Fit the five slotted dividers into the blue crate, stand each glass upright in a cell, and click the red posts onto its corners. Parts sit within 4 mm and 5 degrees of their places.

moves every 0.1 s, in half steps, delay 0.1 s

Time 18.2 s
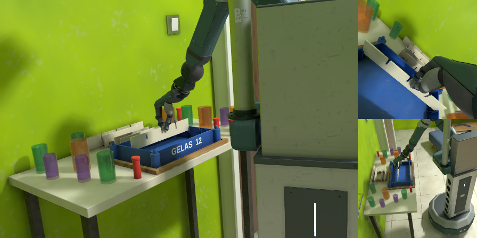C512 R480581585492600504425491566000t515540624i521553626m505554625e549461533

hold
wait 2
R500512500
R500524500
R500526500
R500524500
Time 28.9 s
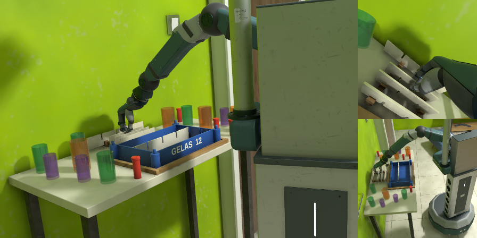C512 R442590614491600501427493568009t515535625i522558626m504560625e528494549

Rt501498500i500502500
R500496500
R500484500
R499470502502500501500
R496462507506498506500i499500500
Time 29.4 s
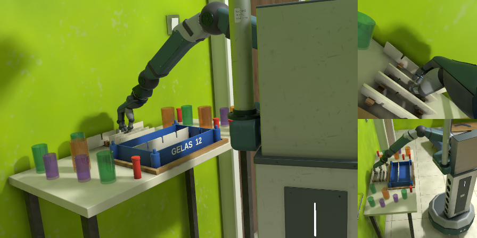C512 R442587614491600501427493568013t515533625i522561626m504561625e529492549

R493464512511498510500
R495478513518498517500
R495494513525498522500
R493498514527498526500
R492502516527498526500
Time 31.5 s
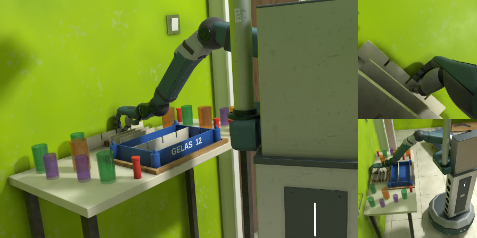C512 R433591627456581538438442553013t515533625i521561626m504561625e526505553

hold
hold
Rt500506500i500494500m500496501
hold
Rt500506500i500494500m500495500
R502500501t500501499m500494499
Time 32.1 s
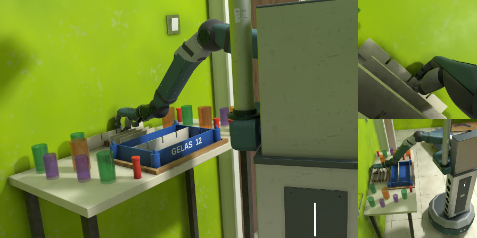C512 R433591627455581538438442553006t515536625i521557626m504557626e526505553

Ri500499499m500494499
Rt500506499i500496499m500499500
Rt500511497i500495498m501500499
Rt501514497i500493498m501500499
R500500500i500492497m501498498
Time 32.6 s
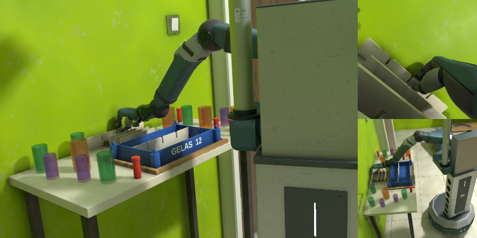C512 R434591627456581538438442553003t515537625i521555626m504555625e526505553

hold
Ri499492497
hold
hold
R497492501498500499500
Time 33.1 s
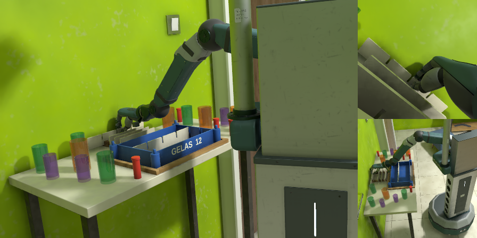C512 R434591627456581538438442553002t516538625i521555626m505555625e526505553

R497482501496500495500
R497476501496500495500
R499474502496500495500
R500478500493500492500
R503478499491500491500
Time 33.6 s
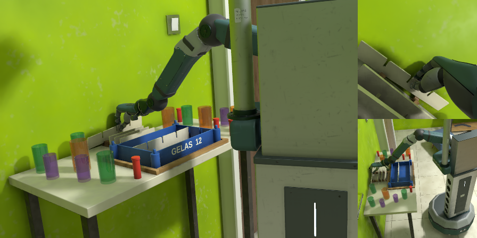C512 R434587627460585533435448556001t515539625i521554625m505555625e527500552

R506476494490500488500
R508474493489500487500
R509470491487500486500
R513464489484500483500
R517452484482500479500
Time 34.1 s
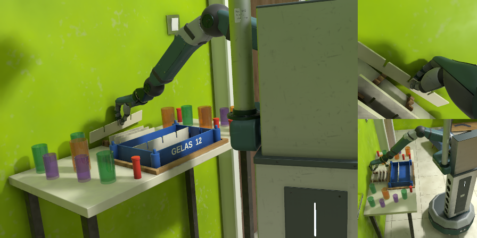C512 R436580625472593524430463561000t515539625i521553625m505555625e530492550

R522438480478500477500
R526430477476502473500
R526430477476500473500
R522440480478500477500t503511496i500495498
R517454484483500482500
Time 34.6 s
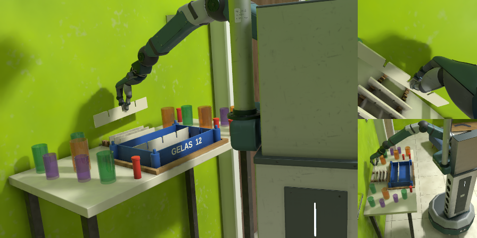C512 R443563619493600504425492566000t515539625i521553625m505555625e534482547

R509474491
R504490497497500496500
hold
hold
hold
hold
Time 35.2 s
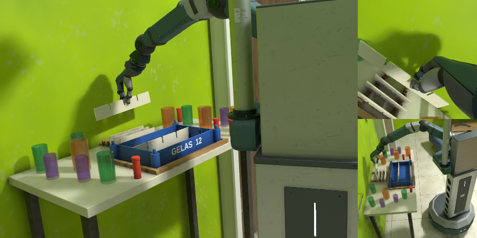C512 R445560617498600500425499566000t516539625i522553625m505555625e534482546

R522486480499502502500t503515495i499491497m500496499
R545474458t503519492i498488495m500495498
R567476438500504504500
R579490428501504507500t503519492m500495498
R582498426500504504500
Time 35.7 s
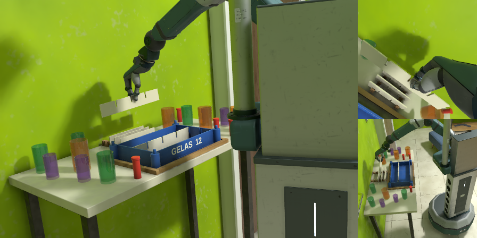C512 R457556606494600501427495568000t515540624i520553625m505554625e544466537

R583500424500504504500
R582500421500504504500
R582500421500504504500
R583506424499504506500
R580516427499504506500
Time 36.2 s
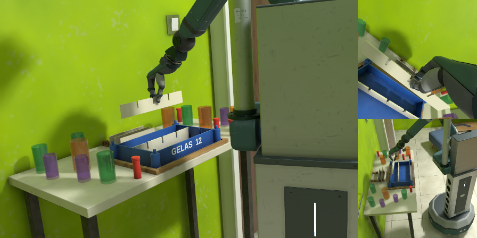C512 R480557586488599501430491571000t515540624i520553625m505554625e561452523

R567544438
R548572453
R525580475498500499500
R509570491
R503540499498500499500
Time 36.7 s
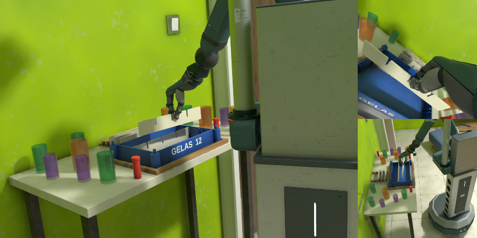C512 R491573575487599501431490571000t515540624i520553625m505554625e560452524

hold
hold
hold
hold
R500462500
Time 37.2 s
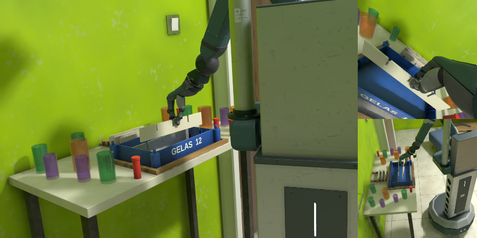C512 R491575575487599501431491571000t515540624i520553625m505554625e559453525

R500424500
R501414498
R501428498
R500460500500500500500
R500486500
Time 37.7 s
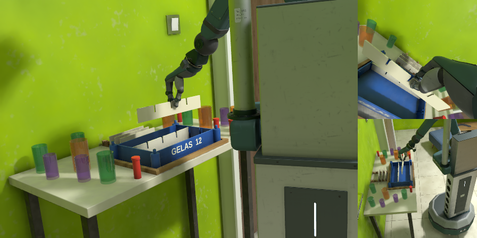C512 R491557575487599501431490571000t515540624i520553625m505554625e569447516

hold
hold
hold
B504500500
B508500500
B508500500
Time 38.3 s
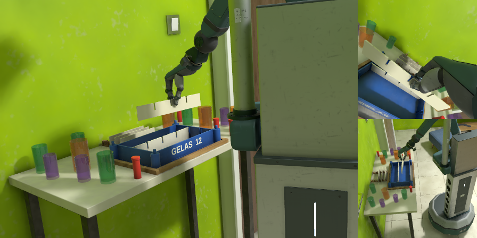C512 R491557575487599501431490571000t515540624i520553625m505554625e570447516

hold
hold
hold
hold
hold
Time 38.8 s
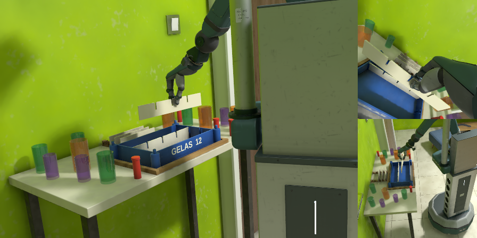C512 R492557578487599501431490571000t515540624i520553625m505554625e570447518

hold
hold
hold
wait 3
R499494493504494500500t503519493i500487495m500497499
R499496486509488500500
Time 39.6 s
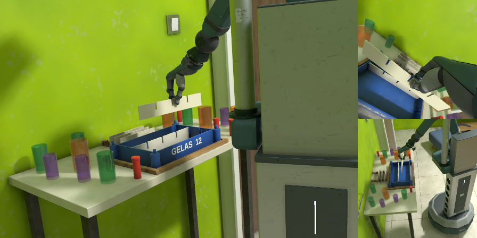C512 R492557578487599501430490571000t515540624i520553625m504554625e571447518

R499536486509490500500
R498580490
R497588496500498500500
R499570497
R503538499
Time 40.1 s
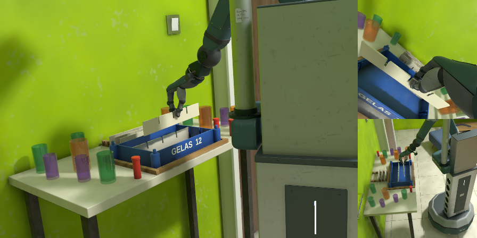C512 R492569575487599505426487566000t515539625i521553625m504554625e563450523

hold
R500500500
hold
hold
hold
R500460500
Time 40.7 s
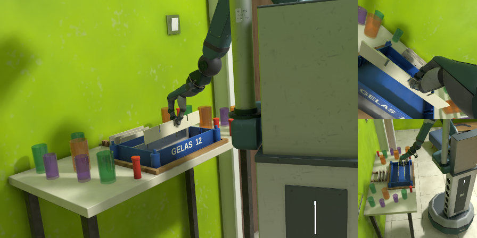C512 R492574575487599505426487566000t515539625i521553625m504554625e560452526

R500422500
R503414499
R503430499
R499460502
hold
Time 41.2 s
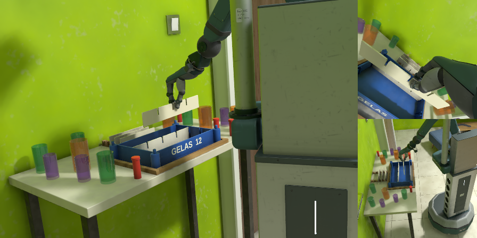C512 R492559575487599505426487566000t515539625i521553625m504554625e570447518

R500498500
hold
hold
B500500503
B500500508
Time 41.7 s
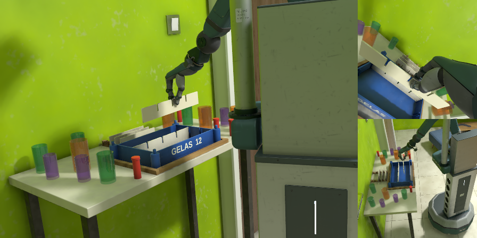C512 R492557575487599505426487566000t515539625i521553625m504554625e571447517

B500500515
B500500522
R499500497 B500500528
B500500533
B500500538
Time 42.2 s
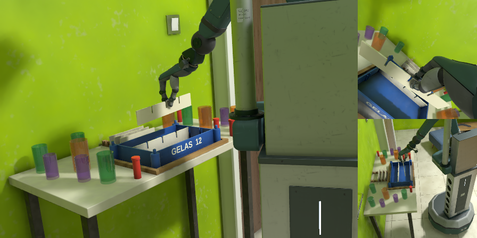C512 R484557566487599504421487559000t515539625i521553625m504554625e569447516

B500500544
B500500549
B500500554
B500500559
B500500563
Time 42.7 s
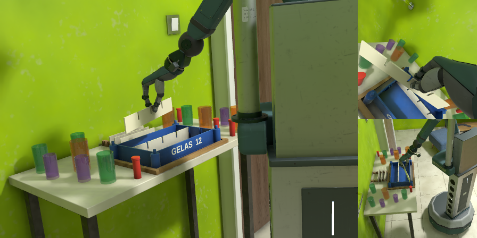C512 R472557546486599501411487543000t515539625i521553625m504554625e564447512

B500500567
R499500499 B500500571
B500500574
B500500577
B500500580
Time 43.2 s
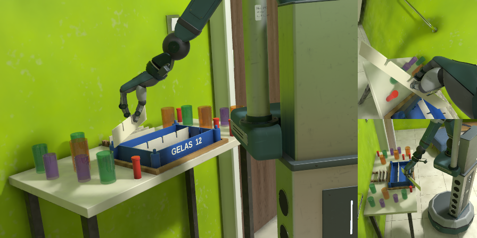C512 R460557514486599497403487518000t515539625i521553625m504554625e558447506

B500500582
B500500584
B500500585
B500500586
B500500587
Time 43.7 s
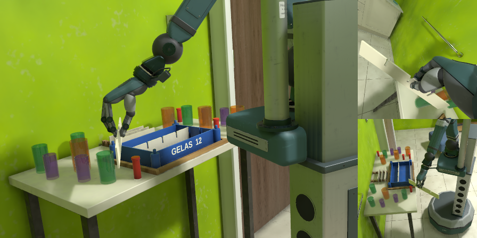C512 R458557475488599493402487487000t515539625i521553625m504554625e554447498

B500500587
B500500586
Rt504519492 B500500585
B500500584
B500500583
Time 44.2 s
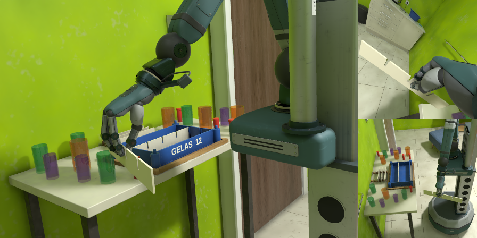C512 R469557436491599490411487456000t516540625i521553625m504554625e553447488

B500500580
B500500577
B500500574
B500500571
B500500568
